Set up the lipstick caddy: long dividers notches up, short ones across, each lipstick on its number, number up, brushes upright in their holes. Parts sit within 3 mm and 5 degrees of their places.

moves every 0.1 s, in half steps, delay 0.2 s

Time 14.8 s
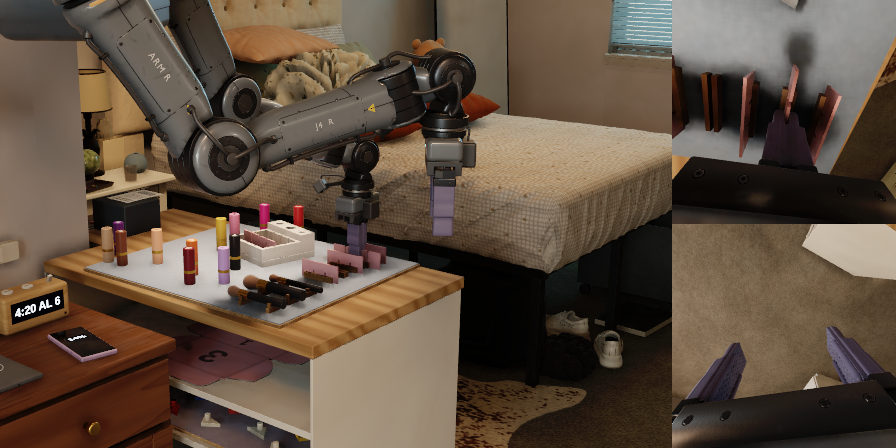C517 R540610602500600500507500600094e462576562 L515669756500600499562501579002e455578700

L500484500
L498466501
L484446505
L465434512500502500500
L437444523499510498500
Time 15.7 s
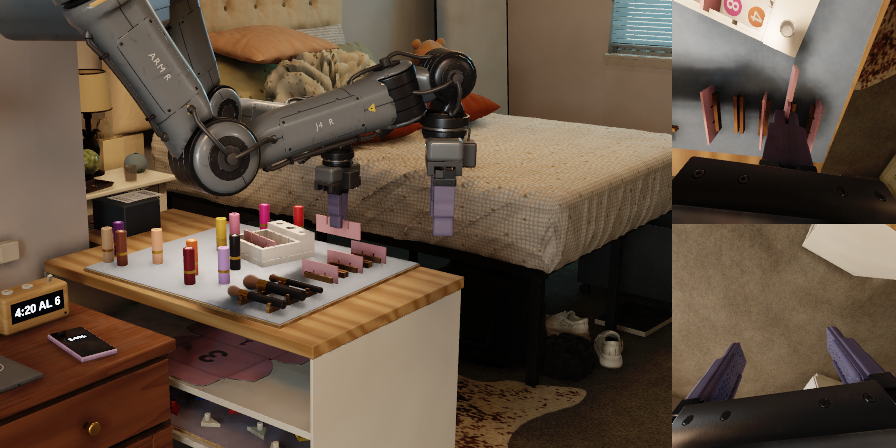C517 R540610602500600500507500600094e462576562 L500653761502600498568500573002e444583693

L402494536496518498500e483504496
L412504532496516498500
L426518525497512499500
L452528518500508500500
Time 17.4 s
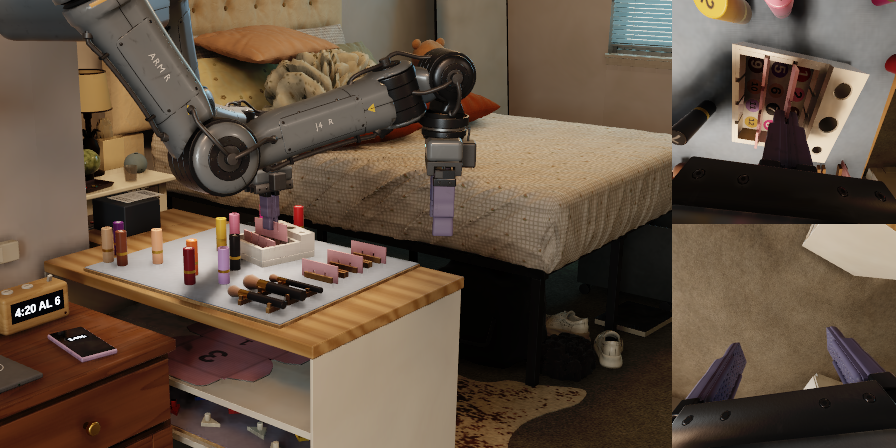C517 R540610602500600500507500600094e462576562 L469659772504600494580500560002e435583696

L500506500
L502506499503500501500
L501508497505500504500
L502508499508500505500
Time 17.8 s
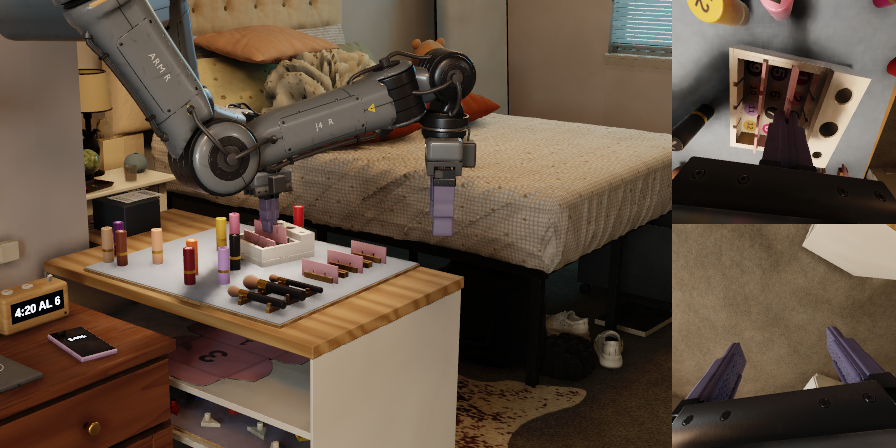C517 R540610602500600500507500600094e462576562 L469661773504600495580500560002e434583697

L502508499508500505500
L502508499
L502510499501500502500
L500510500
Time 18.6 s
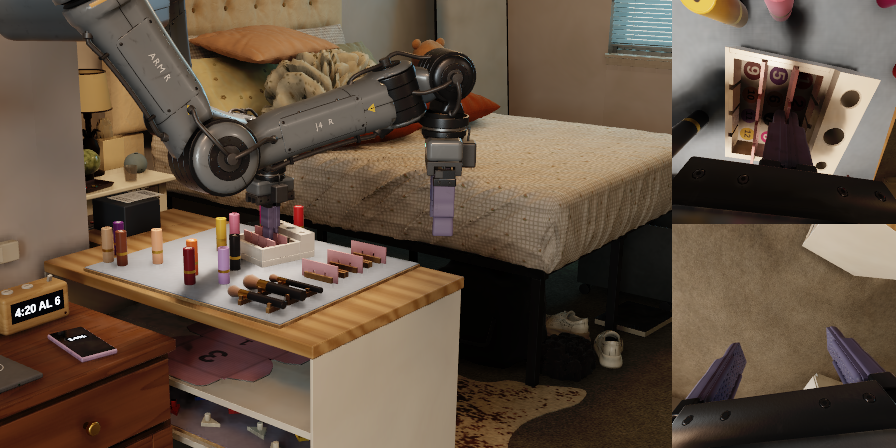C517 R540610602500600500507500600094e462576562 L469665773500600500580500560002e431583697

L500502500
hold
hold
L500500500500500500512
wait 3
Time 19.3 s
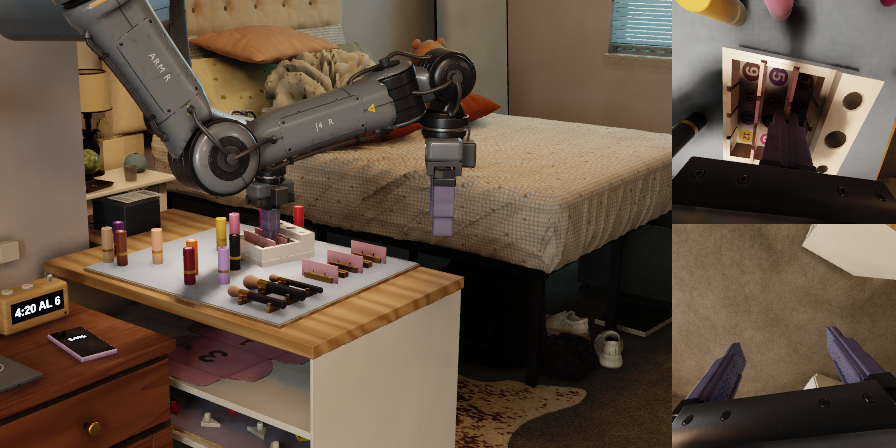C517 R540610602500600500507500600094e462576562 L469666773500600500580500560002e431583697

hold
hold
L502498499
L502486499
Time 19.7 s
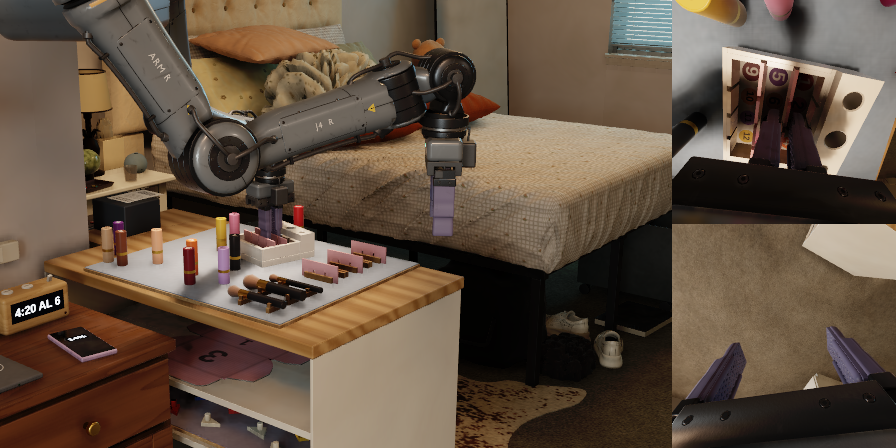C517 R540610602500600500507500600094e462576562 L469666773500600500580500560014e431583697

L503470498
L517454489
L536450478500498500509
L559470463502490503500
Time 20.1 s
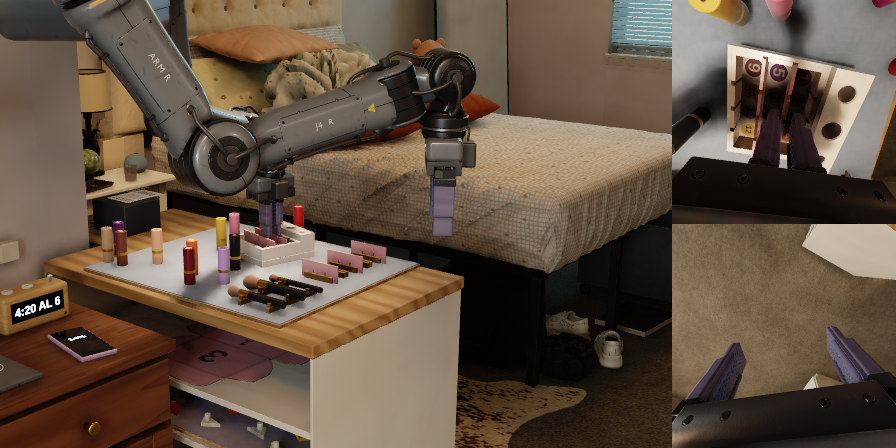C517 R540610602500600500507500600094e462576562 L471660772500600500580500560014e432584695

L576494452506484506500
L583508445506482506500
L585510447505484504500
L586510448505486504500
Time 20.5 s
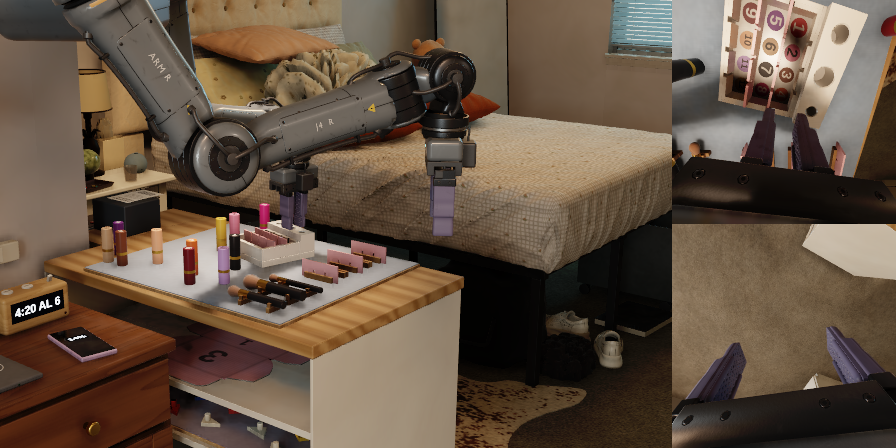C517 R540610602500600500507500600094e462576562 L486657762497600503574501568023e435585690

L583512448505486504500
L577512449505486504500
L569510456504488502500
L551506468501492502500
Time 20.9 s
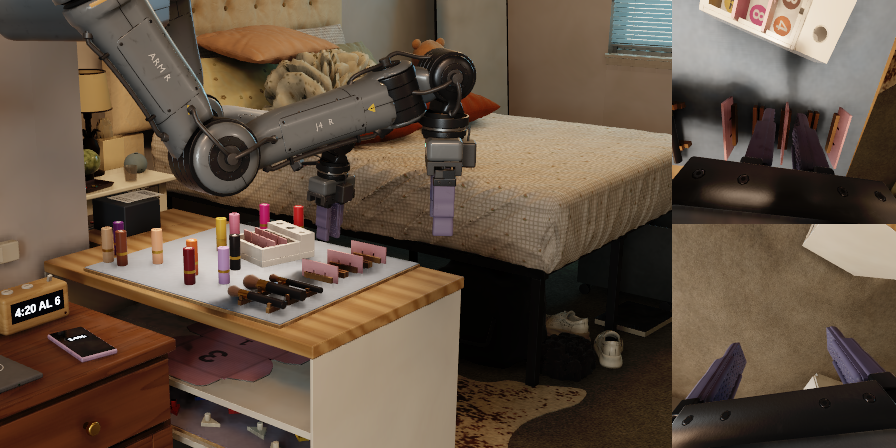C517 R540610602500600500507500600094e462576562 L504659750493600506566500575023e440584691

L534504479501494502500
L517504489
hold
hold
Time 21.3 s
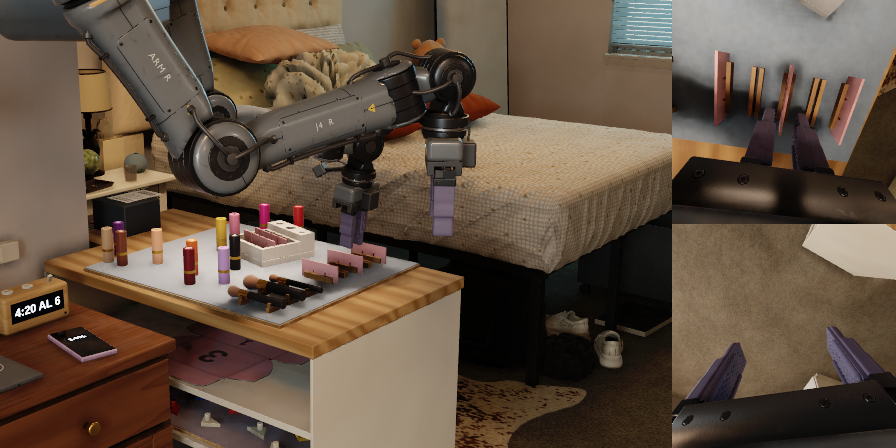C517 R540610602500600500507500600094e462576562 L513660745491599507562500579023e445583692

hold
hold
L506514494
L512528490
L514530489
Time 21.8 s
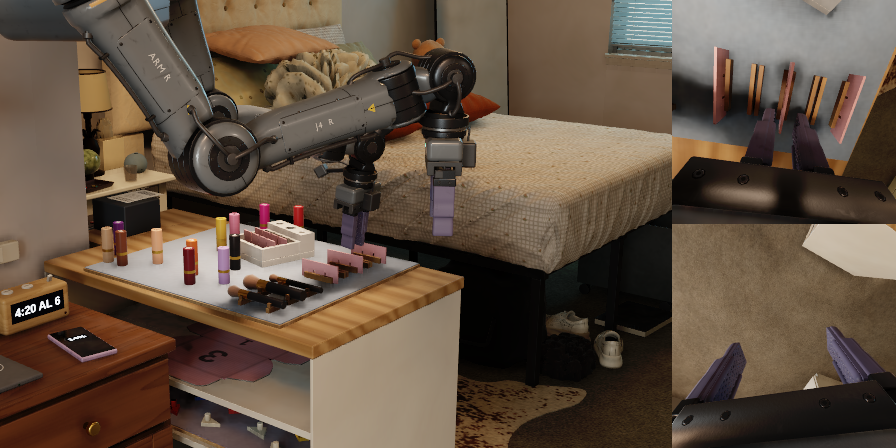C517 R540610602500600500507500600094e462576562 L513661745491599507562500578023e445583692

L512524493500500500477
L507514496
hold
hold
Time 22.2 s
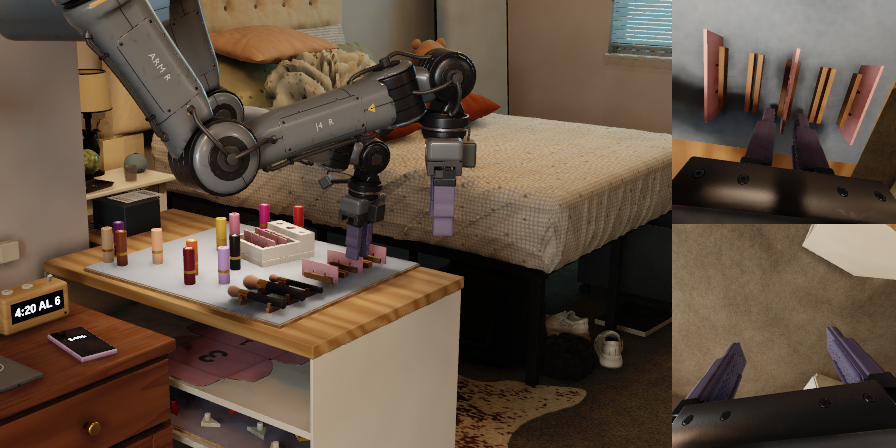C517 R540610602500600500507500600094e462576562 L515667743491599507562500579023e448582693

L497500499
hold
L500498500
L500482500
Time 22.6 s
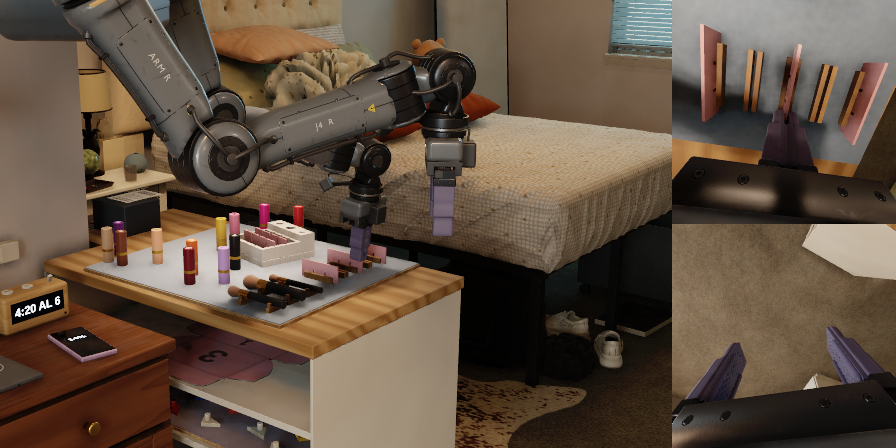C517 R540610602500600500507500600094e462576562 L515667743491599507562500578002e448582693

L497462502
L479448516499494498500
L461444532499484498500
L451460535501464497500
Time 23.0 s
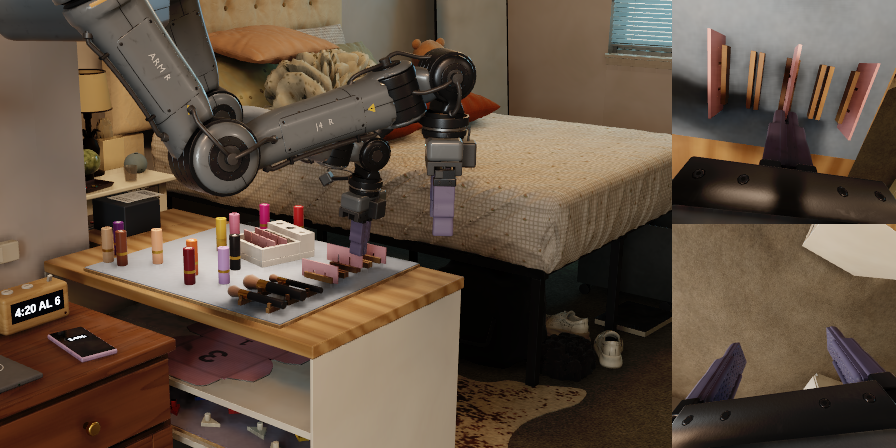C517 R540610602500600500507500600094e462576562 L515661743491599507562500579002e445584692

L453480534501444497500
L442488544501434497500
L432488553500434496500
L425488557500434496500
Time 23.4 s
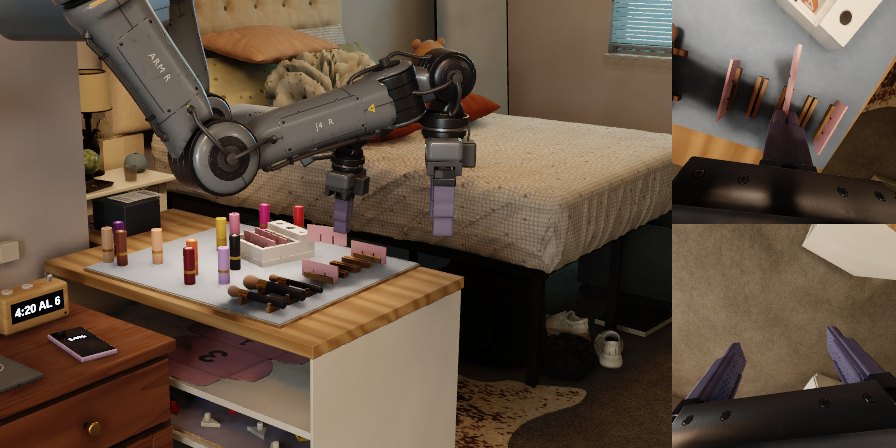C517 R540610602500600500507500600094e462576562 L504654751492600504533499594002e441585689

L425488557500434496500
L426488559501434497500
L428488558501434497500
L438492548501436497500
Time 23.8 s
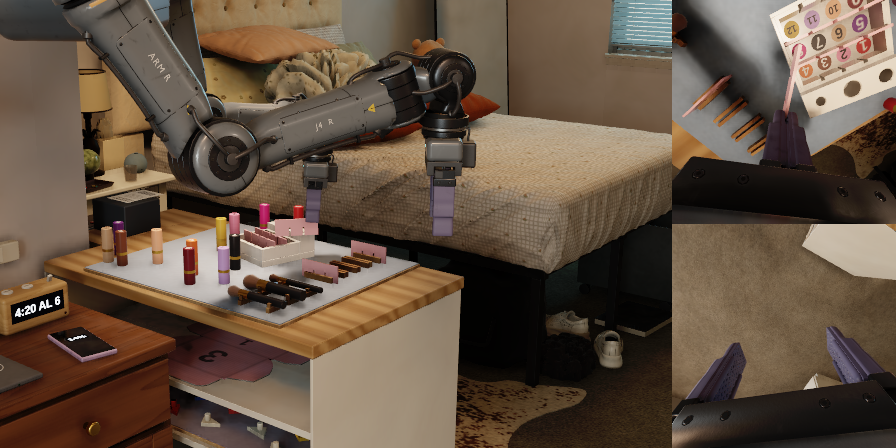C517 R540610602500600500507500600094e462576562 L488651764495600500483499598002e439585690

L452498537501444497500
L467510526501468497500
L474518519
L486514511
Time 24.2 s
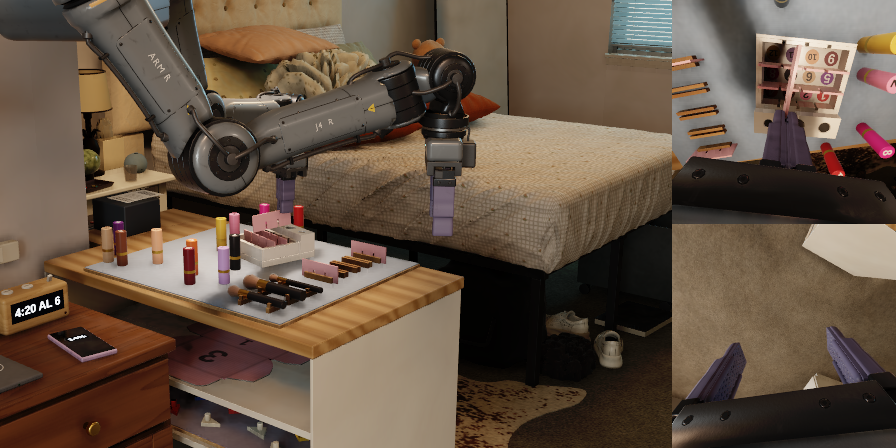C517 R540610602500600500507500600094e462576562 L475650773498600498442500581002e440584692

L498504504501500502500
L502500499
hold
hold
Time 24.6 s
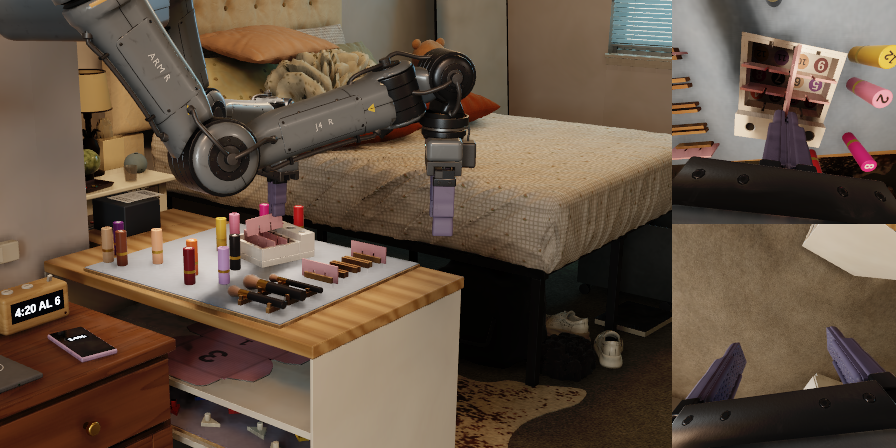C517 R540610602500600500507500600094e462576562 L473652775498600499441500580002e440584693

hold
L500502500
L498506501
L499510503
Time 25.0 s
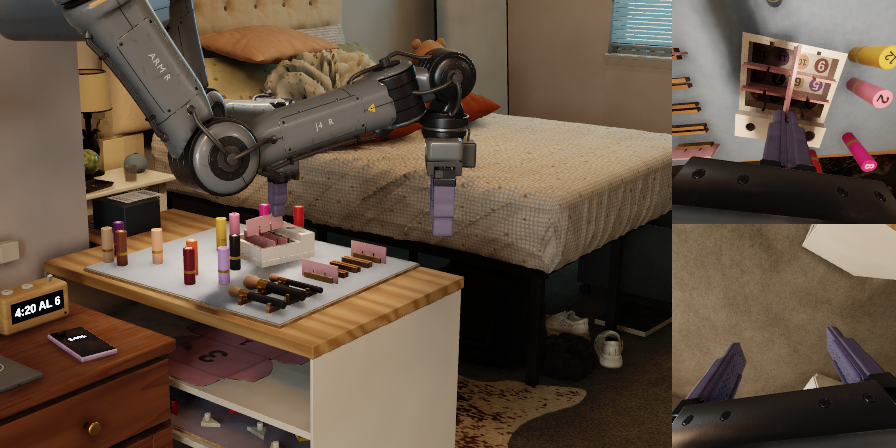C517 R540610602500600500507500600094e462576562 L473652775498600499441500581002e440584693

L501512502
L500510500
L500510500
L499510498
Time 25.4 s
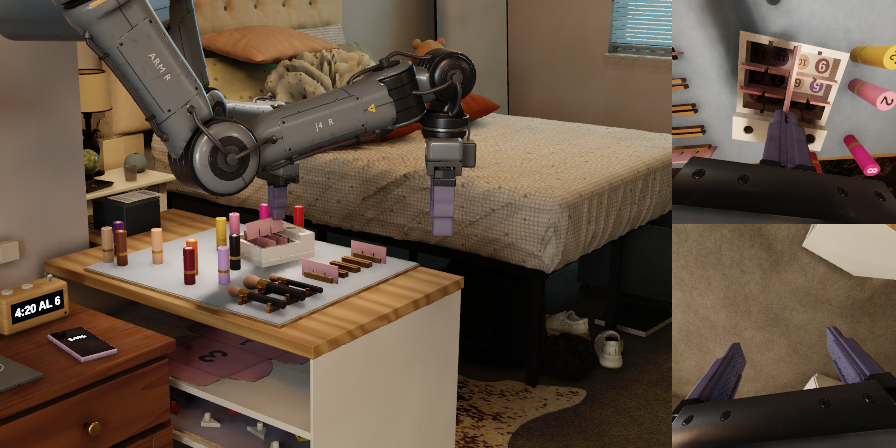C517 R540610602500600500507500600094e462576562 L473655775498600499441500581002e440584694

L498508497
L496508498
L497508499
L499510498498500501500
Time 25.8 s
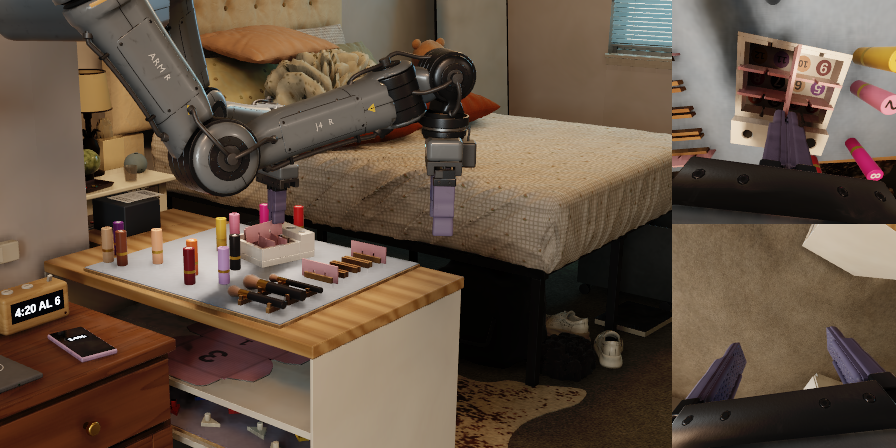C517 R540610602500600500507500600094e462576562 L472657775498600499441500581002e441584693

L500510500496500505500
L502510499494500509500
L501510502494500509500
L500510500494500506500
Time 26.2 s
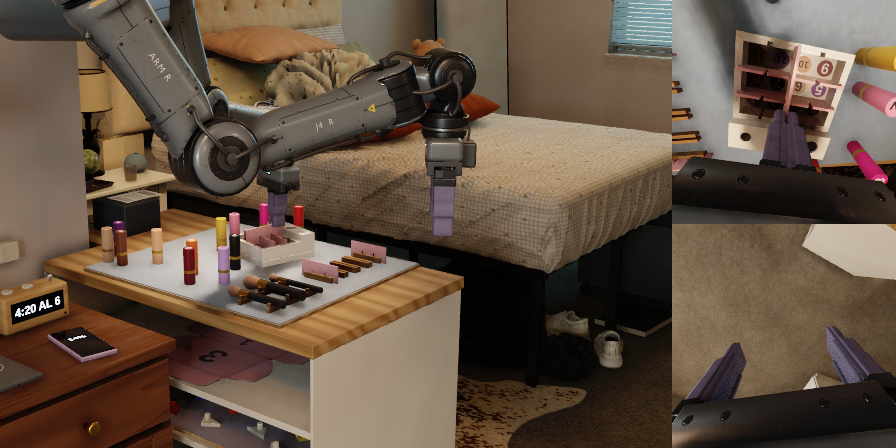C517 R540610602500600500507500600094e462576562 L473658775495600496441500580002e441583696

L500510500498500504500
L500512500499500503500
L500512500
L500510500
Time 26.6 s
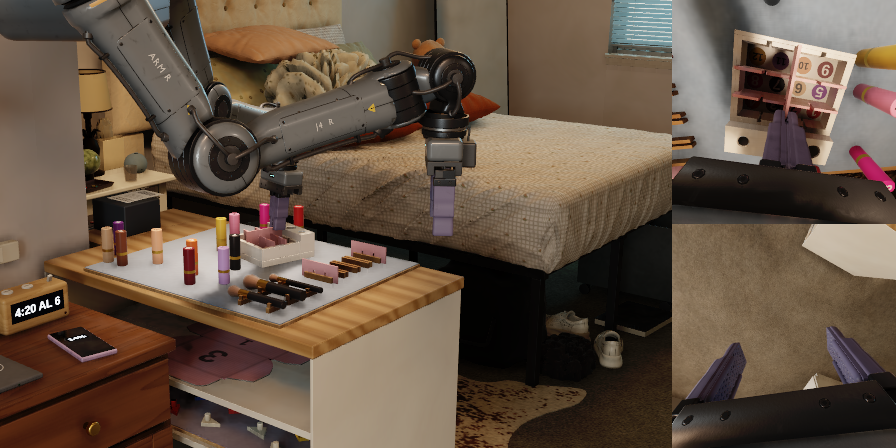C517 R540610602500600500507500600094e462576562 L473661775491599494441500580002e442581699

L500510500
L500510500
hold
hold
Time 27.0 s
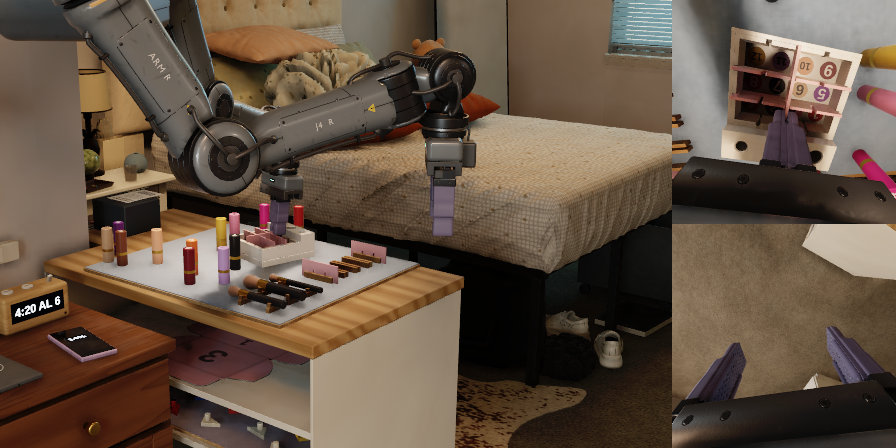C517 R540610602500600500507500600094e462576562 L473663775491599494441500580002e443581700

L500500500500500500512
hold
hold
hold
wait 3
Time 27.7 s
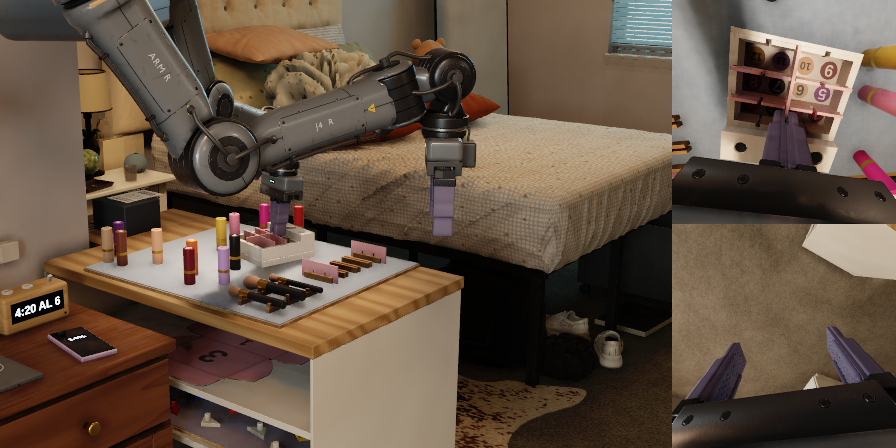C517 R540610602500600500507500600094e462576562 L473663775491599494441500580014e443581700

L499488498
L502472496500500500509
L510464479500506500500
L524464459500516500500
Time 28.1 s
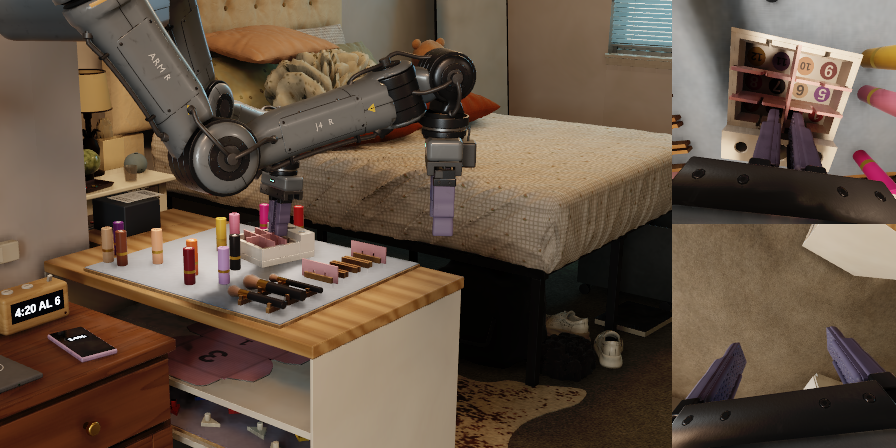C517 R540610602500600500507500600094e462576562 L473661775491599494441500580020e442582699

L527478450498534501500
L527494452498550501500
L531504445500560500500
L539510430500562500500
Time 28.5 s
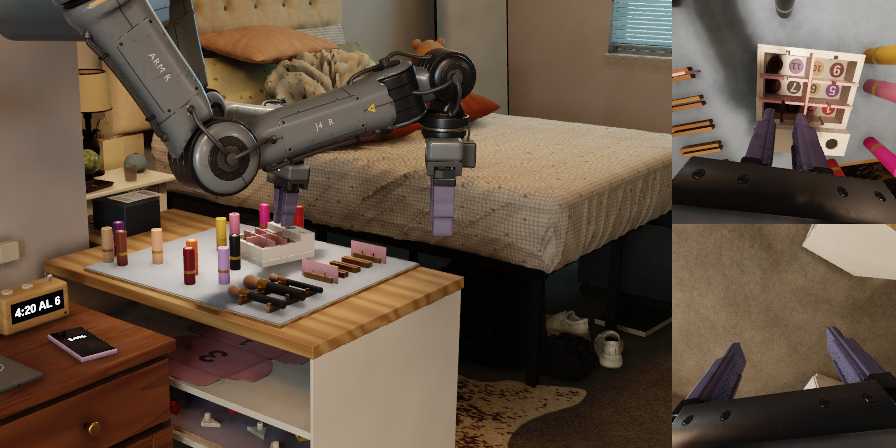C517 R540610602500600500507500600094e462576562 L478655767490599495457500590023e438585692

L544512423498562501500
L544510423498562501500
L543510426499560498500
L542512424499560498500
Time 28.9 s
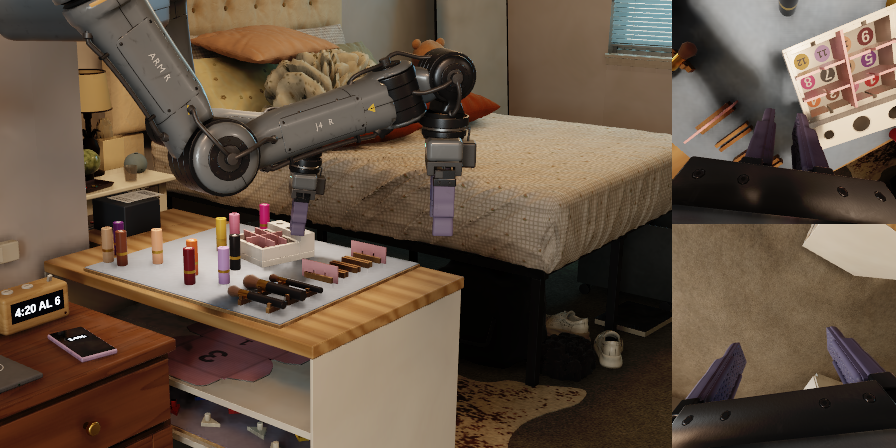C517 R540610602500600500507500600094e462576562 L486657752488599501503500600023e433587684

L541510427500558500500
L538508433500552500500
L530506450497540499500
L521506466497528499500
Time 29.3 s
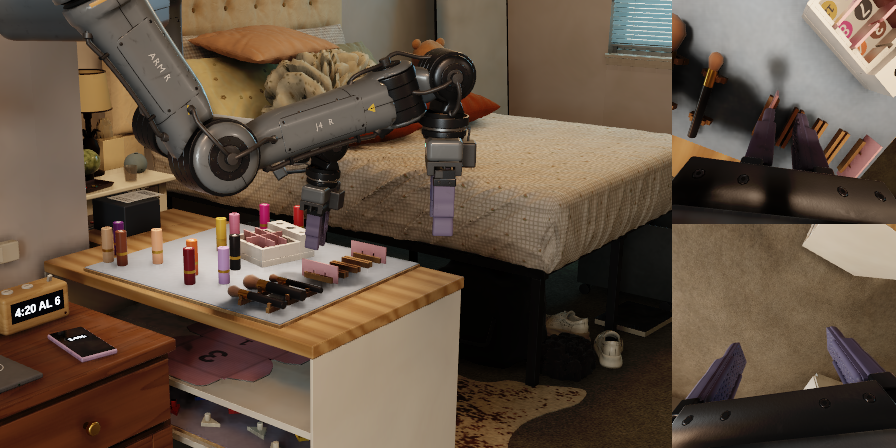C517 R540610602500600500507500600094e462576562 L495659735489599506546500589023e428587681

L514502481500516500500
hold
L500500500
hold
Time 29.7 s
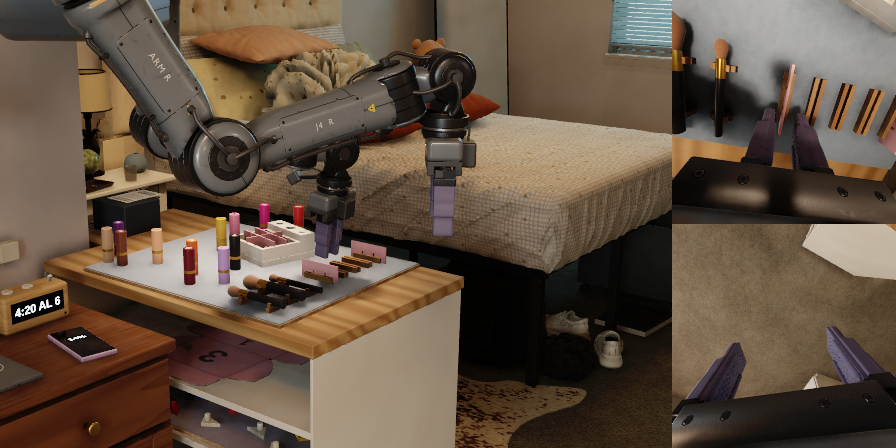C517 R540610602500600500507500600094e462576562 L500660728490599507562500578023e428587681

hold
L505512497
L511526491499500498500
L512530490e512500497
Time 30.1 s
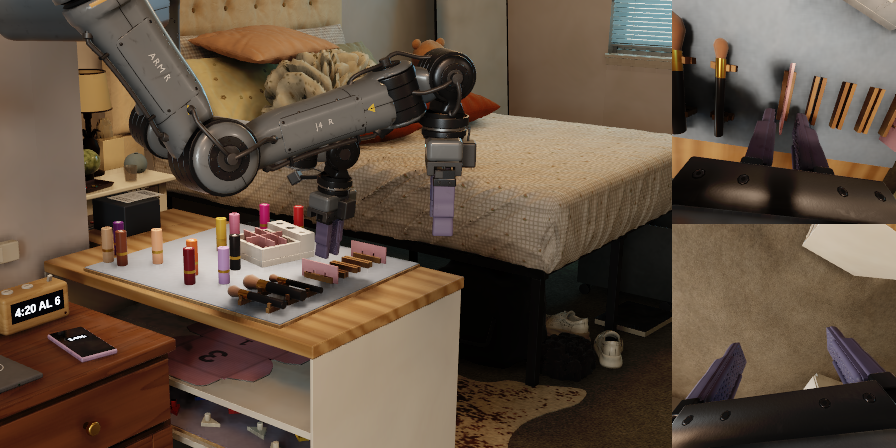C517 R540610602500600500507500600094e462576562 L500660728491599507562500579023e428587681

L512528490500502500477e512500497
L507518493
hold
hold
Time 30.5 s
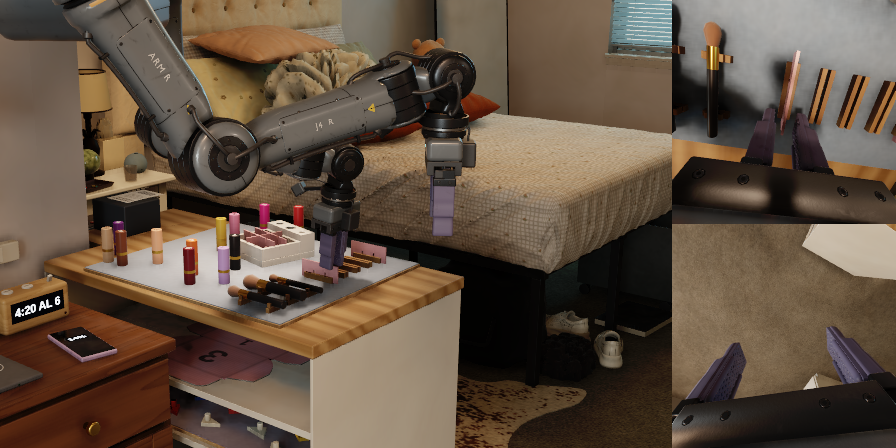C517 R540610602500600500507500600094e462576562 L502667726491599507563500578023e431587681

hold
hold
L500498500
L500486500
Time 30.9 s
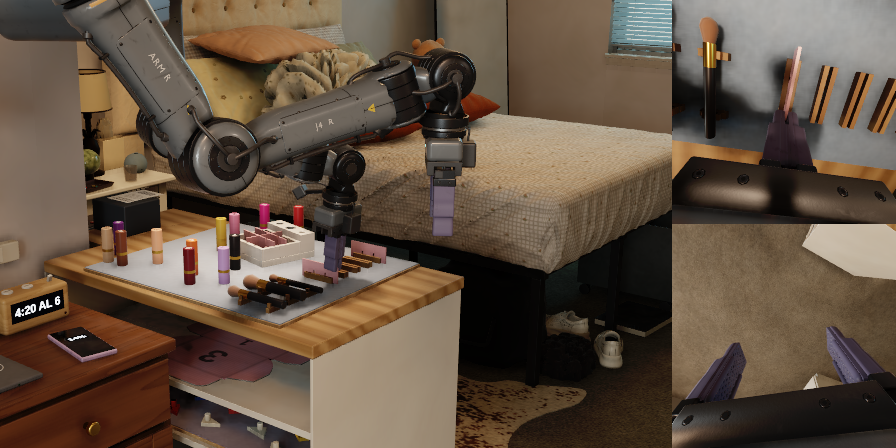C517 R540610602500600500507500600094e462576562 L502667726491599507563500578002e431587681

L500472500499498498500
L491462515499492498500
L480460532500484500500
L467466552502468499500
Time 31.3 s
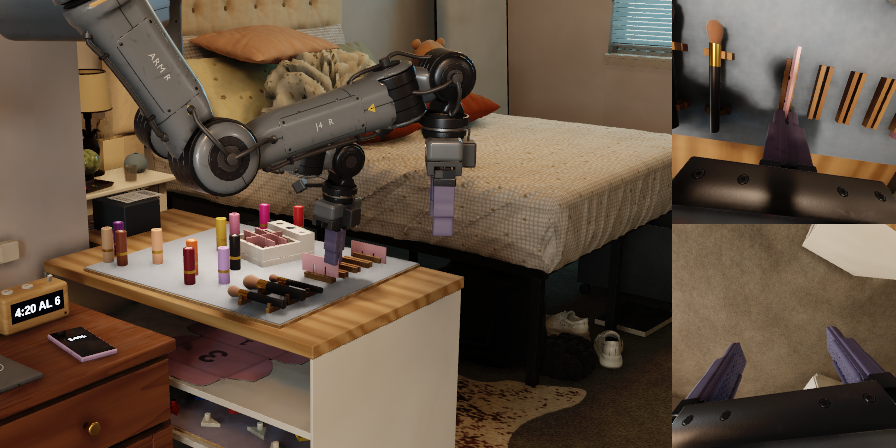C517 R540610602500600500507500600094e462576562 L501661727492599506560500580002e430587679

L457474567501450497500
L452478578500442496500
L449478584500440496500
L446478586501440497500
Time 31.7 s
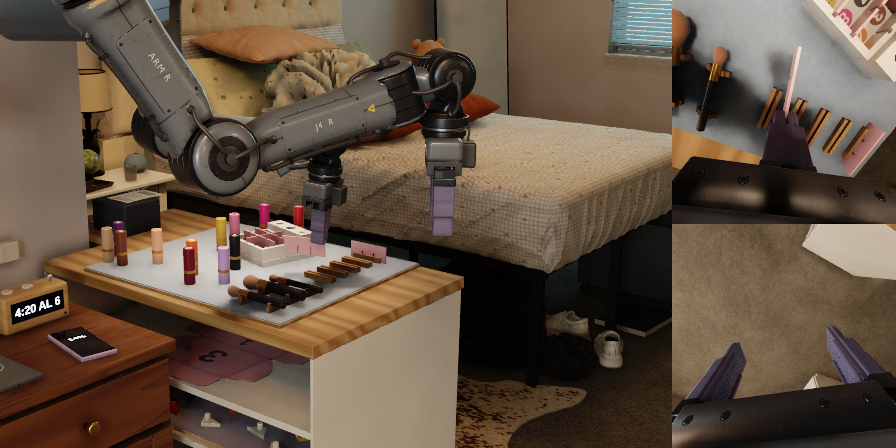C517 R540610602500600500507500600094e462576562 L493655741493600503531499595002e431587679

L445478589501440497500
L448478587501442497500
L448476587501442497500
L452480578501440497500
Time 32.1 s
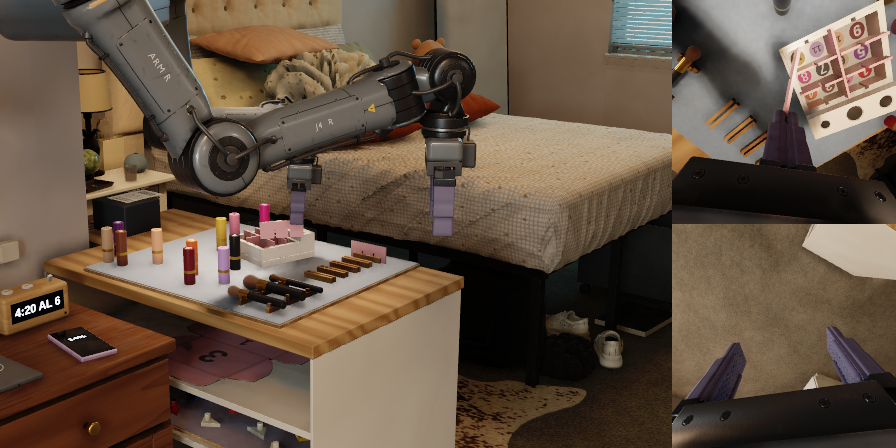C517 R540610602500600500507500600094e462576562 L481650761495600500485499599002e435586685

L459486566502440496500
L467498556501454497500
L470508550501470497500
L480518536502486499500
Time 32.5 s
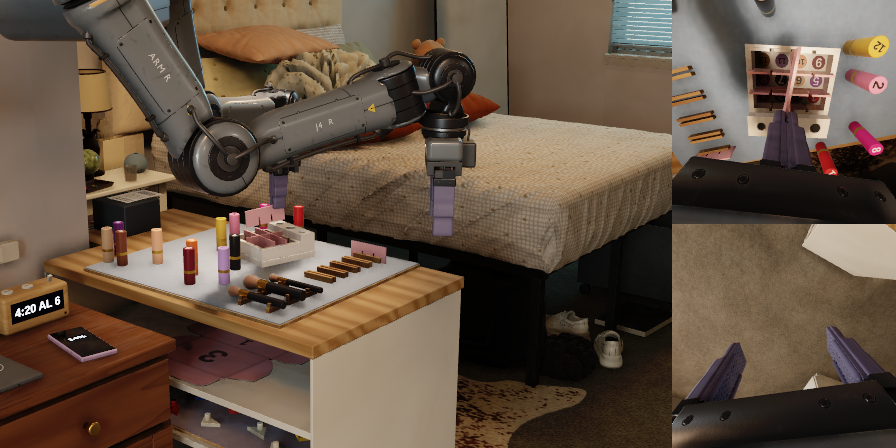C517 R540610602500600500507500600094e462576562 L471648776498600498446500584002e439584693

L488528519
L494522506500500500500
L498508501
hold
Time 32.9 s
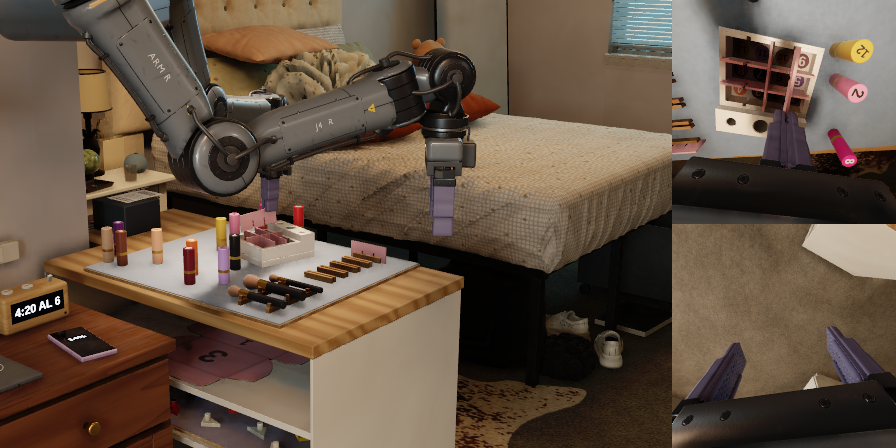C517 R540610602500600500507500600094e462576562 L468652781499600499440500580002e441582697

hold
L500502500
L500504500501500502500
L500508500
L500510500
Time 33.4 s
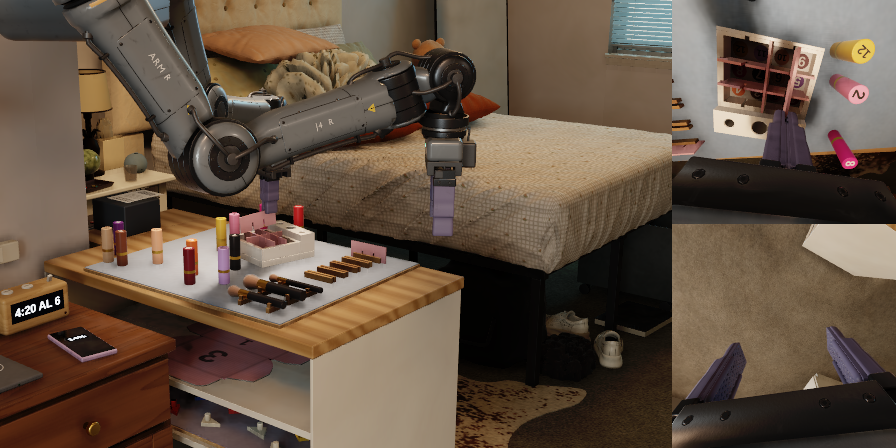C517 R540610602500600500507500600094e462576562 L468652781499600499441500580002e441582697

L500512500
L500510500
L500510500
L499510498
